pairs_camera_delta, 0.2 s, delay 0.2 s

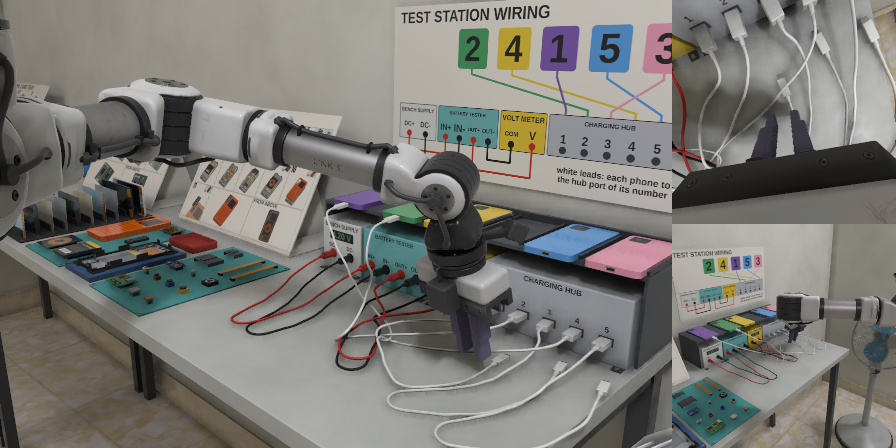R 175 155 813, 23 88 41, 58 21 -78, 19. Camera 407, -1 -96 -27

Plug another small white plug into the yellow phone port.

position x=+6 y=+8 z=-4 rotation rx=+5.9 ry=-4.0 rz=-8.3
